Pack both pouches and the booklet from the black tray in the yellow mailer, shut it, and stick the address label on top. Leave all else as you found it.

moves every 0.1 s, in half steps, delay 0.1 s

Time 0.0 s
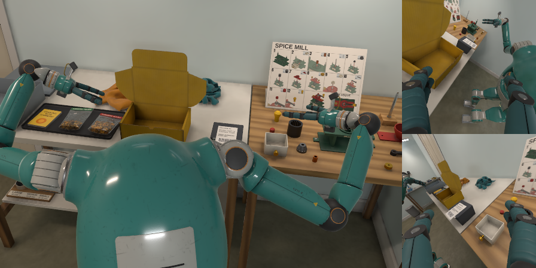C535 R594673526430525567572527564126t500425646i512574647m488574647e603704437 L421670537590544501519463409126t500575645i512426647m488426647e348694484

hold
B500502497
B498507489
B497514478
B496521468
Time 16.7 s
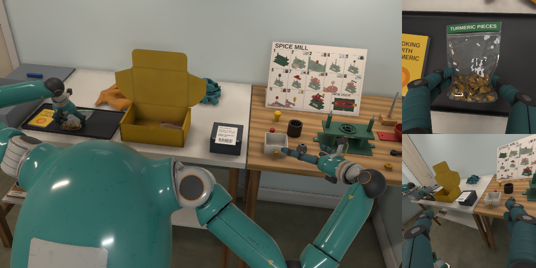C535 R588673471458525587589527535126t500425646i512574647m488574647e565704385 L378724581502591541598505483069t500548645i512466647m488458647e324663504

Lt500488500i500512500m500512500
Lt500488500i500513500m500512500
Lt500488500i500506500m500512500
Lt500488500i500507499m500513500
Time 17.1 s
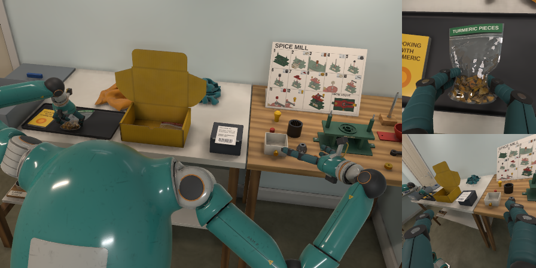C535 R587673471458525587589527535126t500425646i512574647m488574647e565704385 L378724581502591541598506483048t500536646i512479648m488464647e324663504

Lt500488500m500513500
Lt500487500m500513499
Lt500500499m500514499
Lm500515499
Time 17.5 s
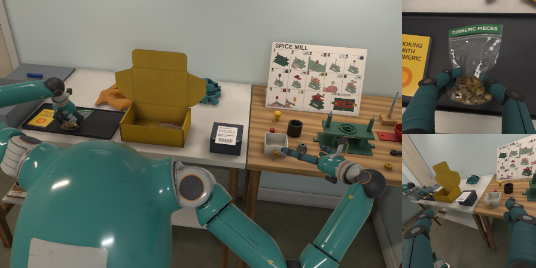C535 R587673471458525587589527535126t500425646i512574647m488574647e565704385 L377724581501591541598507483036t500527646i512481647m488468648e324663504

Lm500515499
Lt500496499i500502499m500503498
Lt500491499i500504499m500504498
Lt500488498i500506498m500506498
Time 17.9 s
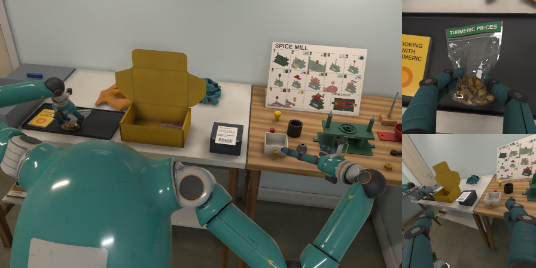C535 R587673471458525587589527535126t500425646i512574647m488574647e565704385 L378724581501591541598507483035t500529645i512483647m488472647e324663504

Lt500489497i500507497m500508498
L502496496i500506498
L502476496m500509498
L510454498t500495499i500505499
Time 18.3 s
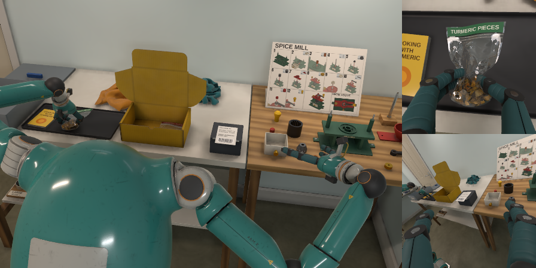C535 R587673471458525587589527535126t500425646i512574647m488574647e565704385 L378724581501591540598506483024t500521644i512486646m488474646e324663504

L523440494t500498500i500503500m500503500e510478507
L546440485498498499500t500500501i500501500m500501500
L567446476497496501500i500501500
L581452470497496501500t500499500m500502500
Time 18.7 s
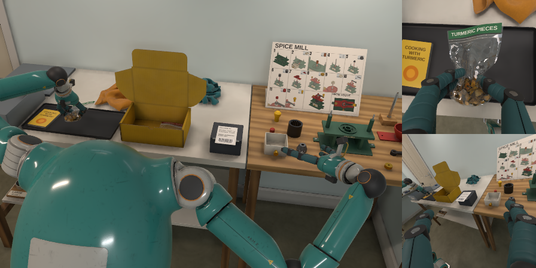C535 R587673471458525587589527535126t500425646i512574647m488574647e565704385 L385712578502592540599505484024t500522645i512486646m488476646e326659506

L585450470496498500500
L585452470496498500500i500502500
L585456470496498500500
L588458469496498500500
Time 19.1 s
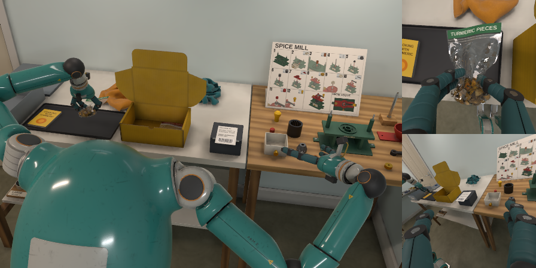C535 R587673471458525587589527535126t500425646i512574647m488574647e565704385 L403701571500593537599505486024t500522645i512486646m488476646e335659515

L589460472493500501500t500497500e569484549
Re499498497 L592466473493500501500i500502499e577480547
L595472477494500499500m500503500
L597482482494500499500i500503499
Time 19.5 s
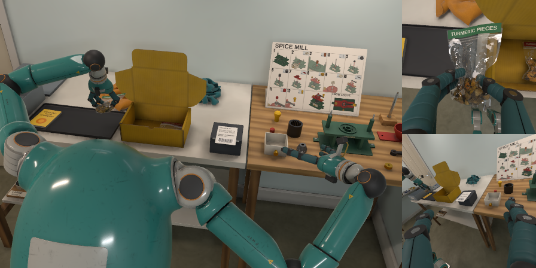C535 R587673472458525587589527535126t500425646i512574647m488574647e565704384 L422694565500594533599505486023t500521645i512486647m488476646e350656525

L599486491494500499500t500497499
L600500498491502500500m500504499
L598510506491502500500i500503499
L587518511494502499500
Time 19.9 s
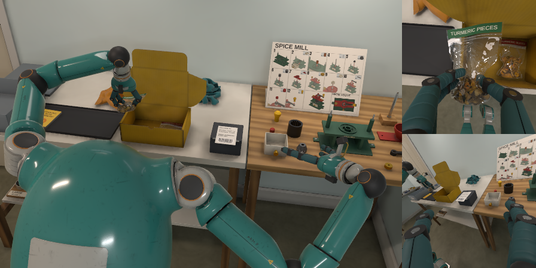C535 R587673471458525587590527535126t500425646i512574647m488574647e565704384 L444692563500596528599504485022t500521645i512487646m488477647e369655533

L570518513496502498500
L545514510
L518506505498500499500
hold
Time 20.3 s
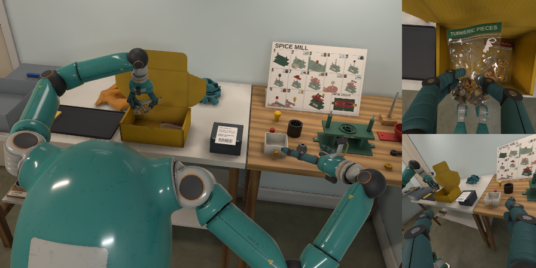C535 R588673472458525587589527535126t500425646i512574647m488574647e565704384 L456695565500597525599504484022t500521645i512487646m488477647e384656535

L498500499
hold
L500502500
L500518504
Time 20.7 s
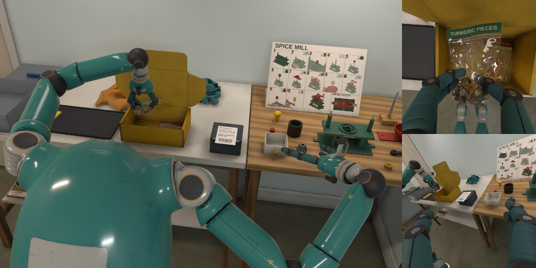C535 R587673471458525587589527535126t500425646i512574647m488574647e565704384 L456695565501597524599503484022t500521645i512487646m488477647e385656535

L499540506
L499558506
L501562503
L500564500
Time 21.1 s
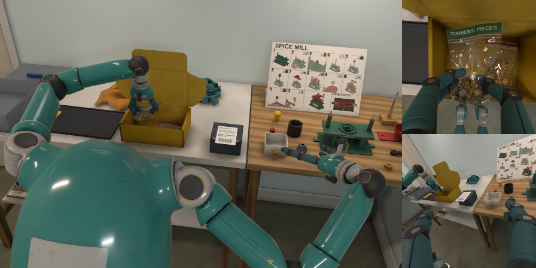C535 R587673471458525587589527535126t500425646i512574647m488574647e565704384 L456704566501597524599503484022t500521645i512487646m488477647e384660536

L500564500
L500560500
L500554500m500502499
L500544500t500503500i500496500m500497500
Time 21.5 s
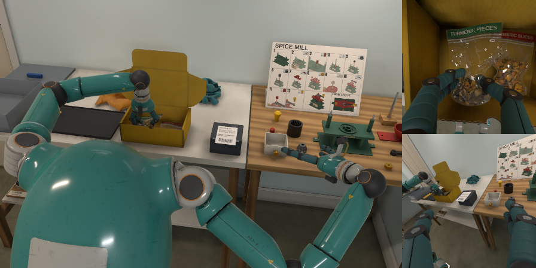C535 R587673471458525587589527535126t500425646i512574647m488574647e565704384 L456717566501597524599503484022t500521645i512487646m488477647e383667536

L500536500t500516501i500480501m500486500
L500520500t500524501i500471501m500479501
Lt500523500i500472500m500480500
Li500480499
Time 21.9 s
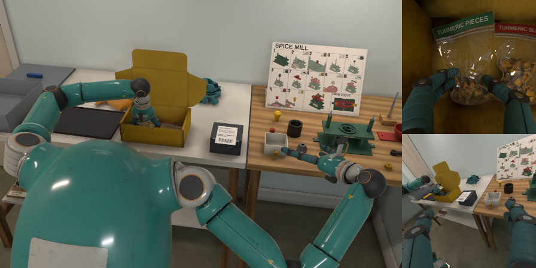C535 R587673471458525587589527535126t500425646i512574647m488574647e565704384 L456724566501597524599503484055t500537646i512468648m488463647e383671536

Lt500506499i500488498
Lt500502500i500495499
Li500499500
hold
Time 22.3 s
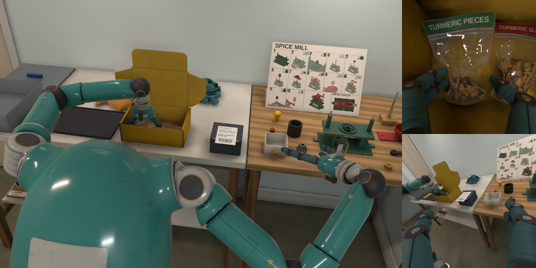C535 R587673471458525587589527535126t500425646i512574647m488574647e565704384 L456724566501597524599503484077t500547645i512453646m488454647e383671536

hold
hold
hold
hold
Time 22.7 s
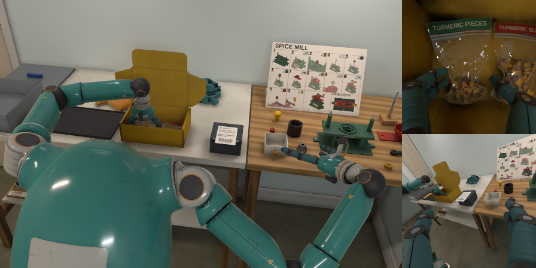C535 R587673471458525587589527535126t500425646i512574647m488574647e565704384 L456724566501597524599503484077t500547646i512453647m488454647e383671536

hold
hold
hold
hold
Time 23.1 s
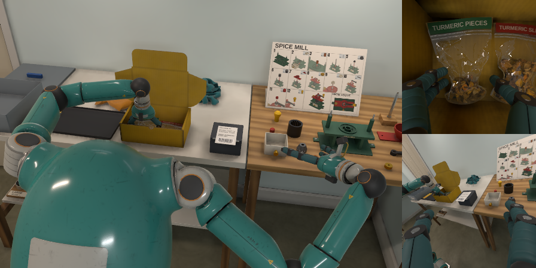C535 R587673471458525587589527535126t500425646i512574647m488574647e565704384 L456723566501597524599503484077t500547646i512454647m488454647e383671536

hold
hold
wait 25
L499472497
L499440497
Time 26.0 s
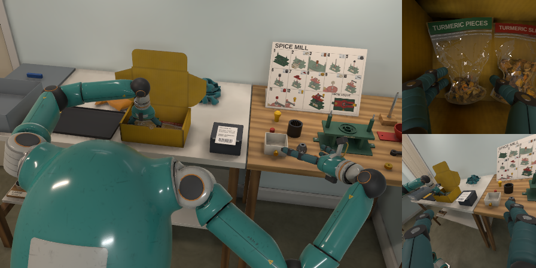C535 R587673471458525587589527535126t500425646i512574647m488574647e565704384 L456723566501597524599503484077t500547646i512454647m488454647e383671536

L500420496
L496416495t500504500i500496500m500496500
L479418502t500509500i500492500m500491500
L456426511497502501500t500508500i500492500
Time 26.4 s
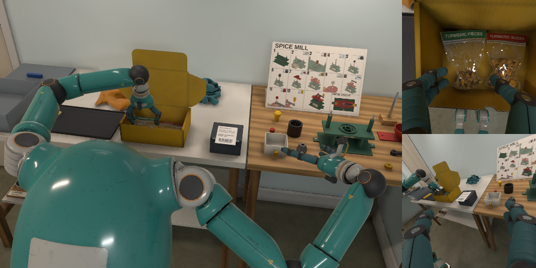C535 R587673471458525587589527535126t500425646i512574647m488574647e565704384 L456709565501597524599503484078t500548646i512453647m488453647e383663536

L429450520493502501500
L408466525493502501500
L399482526493504501500
L399486526493504501500
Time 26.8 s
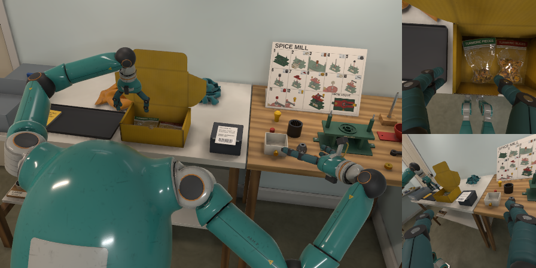C535 R588673471458525587589527535126t500425646i512574647m488574647e565704384 L442697569501598521598503483093t500555646i512446647m488446647e372658534

L399494526493502501500
L399498526493502501500
L397502525493502501500e440496473
L399506525493502501500e443496471
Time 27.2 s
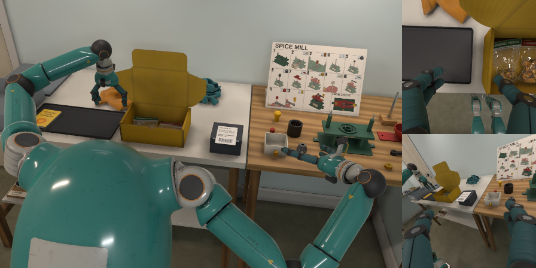C535 R588673471458525587589527536126t500425646i512574647m488574647e565704384 L420695575501599516598502480093t500556646i512445647m488445647e357658529

L397510525493504501500
L399514525493504501500
L399514525493502501500
L400516523495502502500
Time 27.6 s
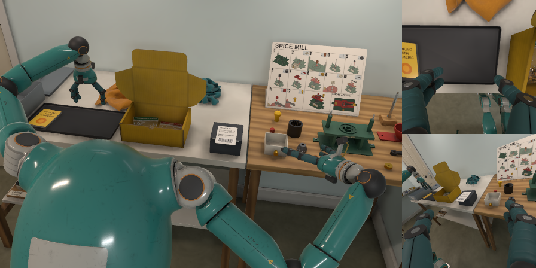C535 R587673471458525587589527535126t500425646i512574647m488574647e565704384 L401696580501599511598501478093t500556646i512445647m488445647e346658523

L399516522495502502500
L400516523495502502500
L399518525495502502500
L400516523495502502500
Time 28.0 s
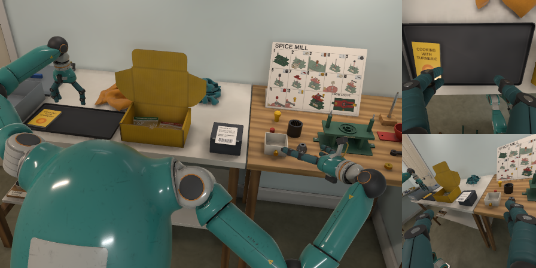C535 R587673471458525587589527535126t500425646i512574647m488574647e565704384 L376700585501600506597501476093t500556646i512445647m488445647e339659519

L399514522495502502500
L401512521495502502500
L414508519496502500500
L434504515497502501500
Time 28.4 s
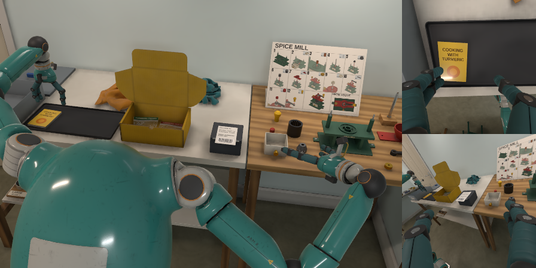C535 R587673471458525587589527535126t500425646i512574647m488574647e565704384 L355703590500600502597501475093t500556646i512445647m488445647e338660518

L463502510499502502500
hold
hold
hold
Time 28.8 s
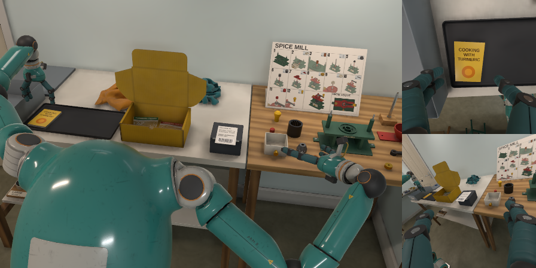C535 R587673471458525587589527535126t500425646i512574647m488574647e565704384 L345704593500600500596500474093t500556646i512445647m488445647e340660519

L503524504
L504550509
L505566512
L505566512
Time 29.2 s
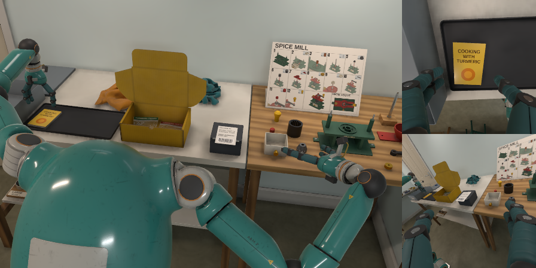C535 R587673471458525587589527535126t500425646i512574647m488574647e565704384 L346707593499600500596501474093t500556646i512445647m488445647e340662520

L505558507
L503548504
L501542503
L499534502
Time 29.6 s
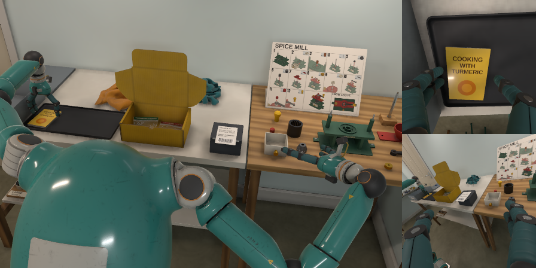C535 R587673471458525587589527535126t500425646i512574647m488574647e565704384 L347721595500600500596501474093t500556646i512445647m488445647e341667521

L498520499
hold
Lt500490500i500509500m500509500
Lt500488500i500512500m500512500
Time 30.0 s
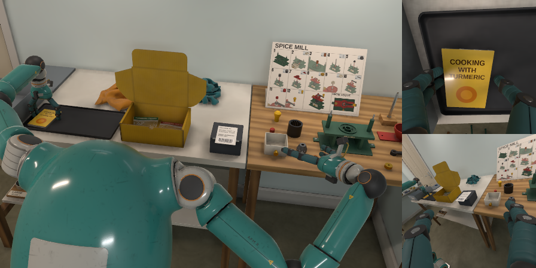C535 R588673471458525587589527535126t500425646i512574647m488574647e565704384 L347725595499600501596501474094t500556646i512445646m488445646e340669520

Lt500488500i500512500m500512500
Lt500497500i500501500m500501500
Lt500495501i500502501m500502501
Lt500491500i500504501m500504501
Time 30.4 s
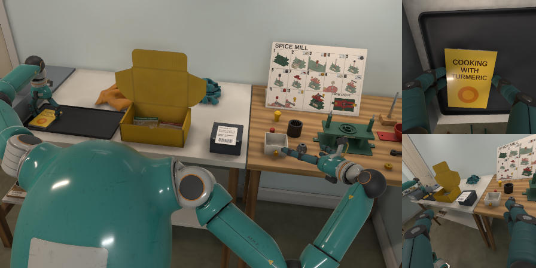C535 R588673471458525587589527535126t500425646i512574647m488574647e565704384 L347725595500600501596501474082t500550645i512451646m488451646e340669520

Li500505501
Lt500490499i500508500m500507500
Lt500491500m500508500
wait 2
Rt500504500i500496500m500496500 L500486500
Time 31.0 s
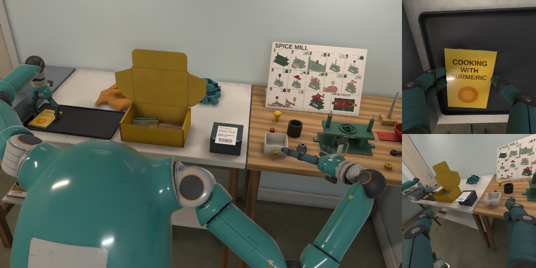C535 R588673471458525587589527535126t500425646i512574647m488574647e565704384 L347725595499600501596501474081t500549645i512452646m488451646e340669520

Rt500512500i500488500m500488500 L503464499
L519444498
Rt500510499i500489499m500489499 L538438492502498501500
Rt500507499i500490499m500490499 L566442489
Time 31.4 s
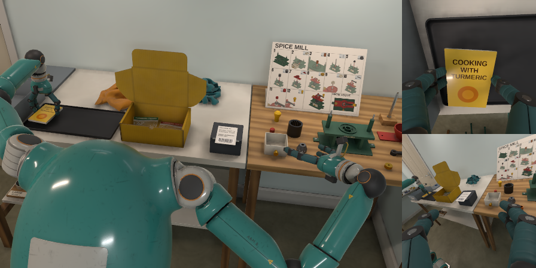C535 R587673471458525587589527535109t500436646i512562647m488562647e565704384 L349717595499600501597501474081t500549646i512452646m488452646e341666521

Rt500506500i500489500m500489500 L587452484504498500500
Rt500506500i500488500m500488500 L595460482504498500500e503480499
Rt500506500i500487500m500487500 L595462477504496500500e507482504
Rt500507500i500488500m500488500 L596464475e514484507
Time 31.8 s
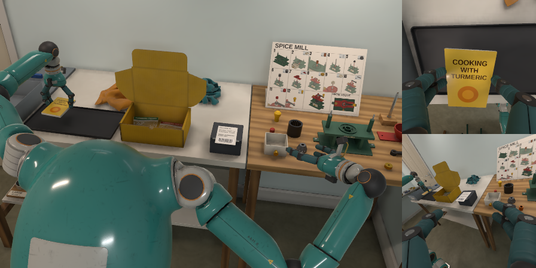C535 R587673472458525587589527535092t500443646i512551647m488551647e565704384 L365708592499600504597502475081t500549646i512452646m488452646e341662520

Rt500508500i500488500m500488500 L599468474503498499500
Rt500509500i500488500m500488500 L599468474504498500500
Rt500509500i500488500m500488500 L600472473504498500500
Rt500509500i500488500m500488500 L600474473504498500500
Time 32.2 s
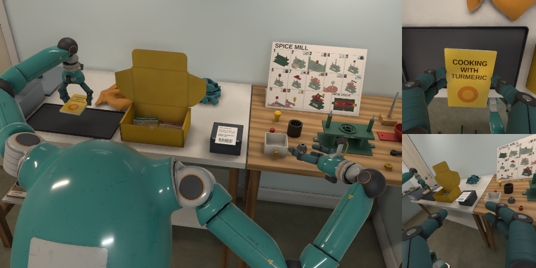C535 R587673471458525587589527535066t500453646i512536647m488536647e565704384 L389700585498600507597503478081t500549646i512452646m488452646e345659523

Rt500509500i500495500m500495500 L600478473503498499500
Rt500512500i500495500m500495500 L600482473504498497500
Rt500512500i500497500m500497500 L601484474505496498500
Rt500511500 L602488476
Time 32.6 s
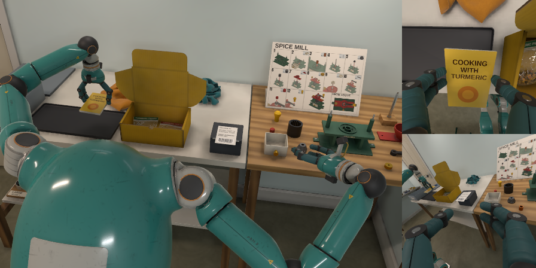C535 R587673472458525587589527535046t500464646i512527647m488527647e565704384 L410696579499599510598503479081t500549646i512452646m488452646e353658527

Rt500505499i500494499m500494499 L602490476504498500500
Rt500503500i500499500m500499500 L602494481505498498500
Rt500505499i500497499m500497499 L603498483505498498500
Rt500510498i500494499m500494499 L604502486504498497500
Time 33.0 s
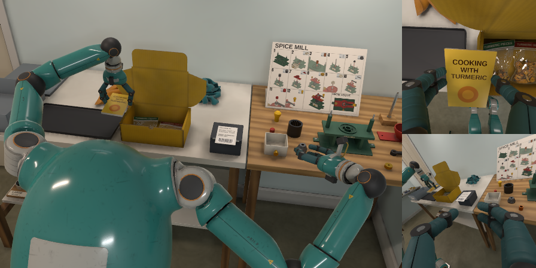C535 R587673472458525587589527535034t500472645i512523646m488523646e565704384 L430694575499599514598504481081t500549646i512452646m488452646e367657532

Rt500501500i500502500m500502500 L607506490505498498500
Ri500503501m500503501 L604510495505498498500
L602512499505498498500
L587514502
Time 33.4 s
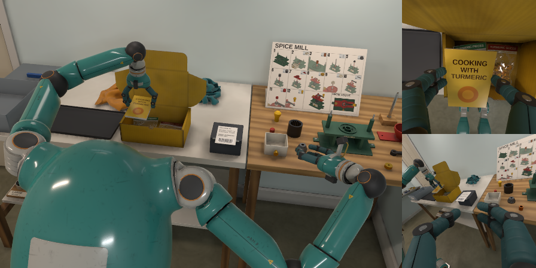C535 R587673471458525587589527535031t500475645i512524646m488524646e565704384 L455695572500598517599503483081t500549646i512452646m488452646e385657535

L570514504504500497500
L538508504
hold
hold
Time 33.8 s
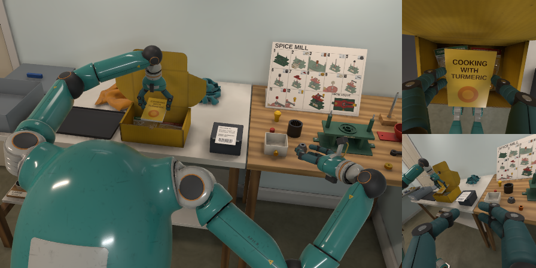C535 R588673471458525587589527535033t500474645i512525647m488525647e565704384 L467698573500598519599503484081t500549646i512452646m488452646e399657535

hold
L501520503
L502540505
L500554504
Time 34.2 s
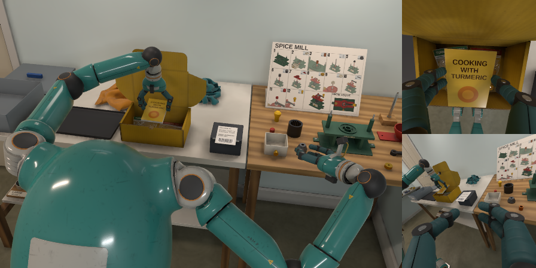C535 R587673471458525587589527535033t500474645i512525647m488525647e565704384 L467700573501598519599502484081t500549646i512452646m488452646e398658535

L501556503
L500556500
L500550500t500493500i500505500m500505500
L500540500t500498500i500502500m500502500
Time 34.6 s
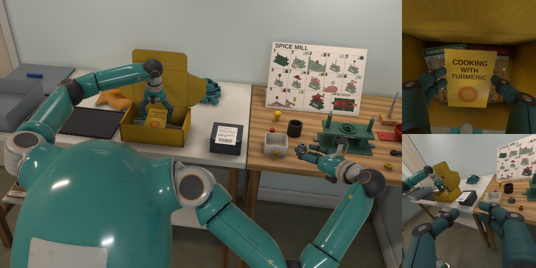C535 R587673471458525587589527535033t500474645i512525647m488525647e565704384 L467711574501598519599502484081t500549646i512452646m488452646e398664536

L500530500t500501500i500499500m500499500
Lt500502500i500498500m500498500
L500506500t500503500i500496500m500496500
L500500500t500507500i500493500m500493500
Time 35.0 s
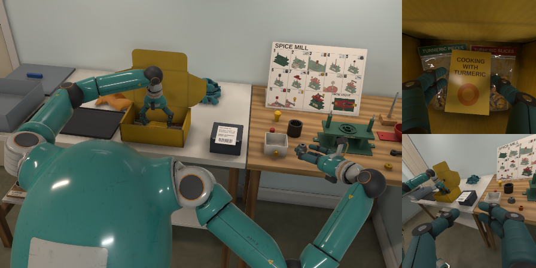C535 R587673471458525587589527535033t500474645i512525647m488525647e565704384 L467717574501598519599502484084t500551646i512451646m488450646e397668536

Lt500507500i500493500m500493500
hold
R500502504500498500500 L500494500
R492508528501490498500 L499468497
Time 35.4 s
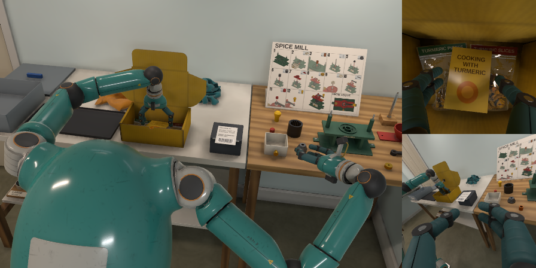C535 R587673471458525587589527535033t500474645i512525647m488525647e565704384 L467718574501598519599502484097t500557646i512444647m488444647e397668536

R488516554504482497500 L497438496t500492500i500504500m500505500
R482524578505474496500 L492418494502504501500t500486500i500512500m500512500
R477526592505468496500 L480414492502510501500i500512500m500512500
R473524601505466494500 L458420490503520499500i500512500m500512500
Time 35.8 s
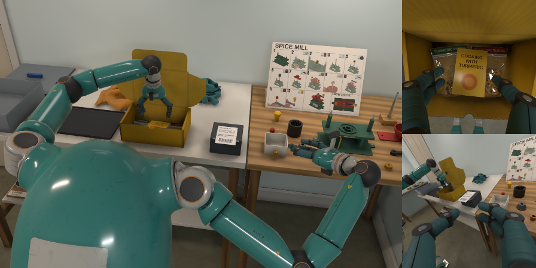C535 R585676482448524582585525547033t500474645i512525647m488525647e570705392 L466706573501598520598503483088t500552646i512447647m488447647e396662536

R470522602507468490500 L436430489504530497500i500512500m500512500
R468518601506468488500 L426438491505536498500t500498500i500512500m500512500
R466516600506470485500 L426444495505538498500t500496500i500512500m500512500
R466512600506472483500 L430448500505538498500t500493500i500512500m500512500
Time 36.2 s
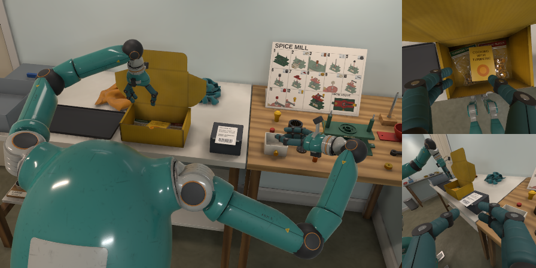C535 R578681506429526565570516570033t500474645i512525647m488525647e578703412 L453689571507597523592503460064t500544646i512464647m488464647e383655535

R462508600507472481500 L432450505505538498500t500489500i500506500m500506500
R458502598507474479500 L434452511504538497500t500488500i500505500m500505500
R455500596506476476500 L434454515504536497500t500488500i500504500m500504500
R452496592504480475500 L439458518505536498500t500498499
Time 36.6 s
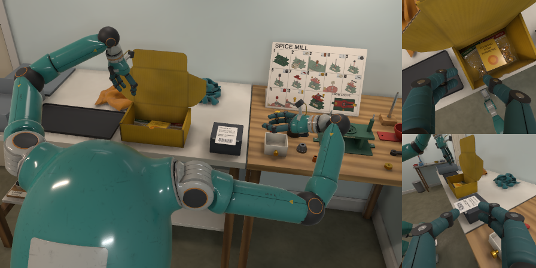C535 R569682527421534551555503583033t500474645i512525647m488525647e583695433 L438678573516596523577503436044t500532646i512472647m488472647e367652532

R449490591503482472500 L444462521505536498500t500497500
R443486588502482470500 L449466525505536498500t500497500i500502500m500502500
R439482588502484470500 L449468530505538498500t500493499i500504499m500504499
R435480586500488469500 L454472532505538498500t500499500i500501500m500501500
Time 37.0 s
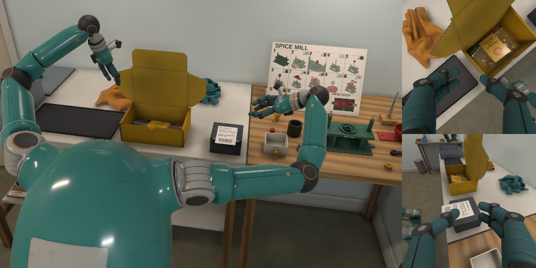C535 R560681543422548541543492590033t500474645i512525647m488525647e583685455 L428671577522595523560505420037t500529645i512475647m488475647e358650528

R432476584498490465500 L461476536505538498500t500499500i500499500m500499500
R429472580498490465500 L468480540505538498500
R427470577495492466500 L474486541506538497500
R424470573493494465500 L482492543506538497500
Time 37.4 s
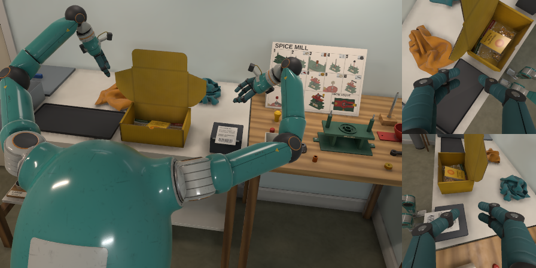C535 R545676563435568533531484594033t500474645i512525647m488525647e574676477 L419665586531593518532508406034t500526645i512475646m488475646e357650528

R421468570493496465500 L490498545505538498500
R420468567492498464500 L501506546507538499500
R422468563491498466500 L510514546507536499500
R429470555491498470500 L517518540505532498500t500501500
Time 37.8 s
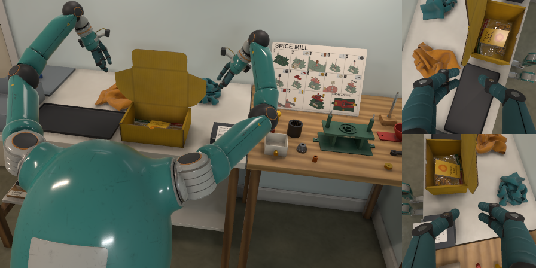C535 R529671578453585525524484596033t500474645i512525647m488525647e558663497 L418665595537592512505511401034t500526645i512475646m488475646e364649530

R444476543492500476500 L519516532505526498500
R467486524496502487500 L513510518504514500500
L506504505502504501500
R500500500501500498500
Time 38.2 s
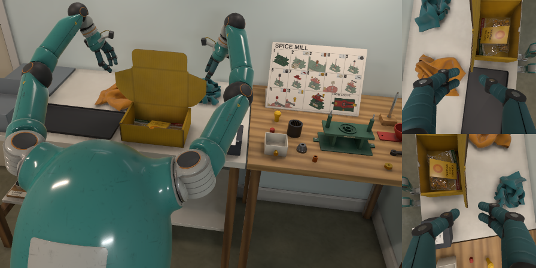C535 R519667585466592520522487597033t500474645i512525647m488525647e538649508 L421668601539592509490514401035t500526645i512475646m488475646e375648532

L500498500500500500500
hold
hold
R487516500 L513516496
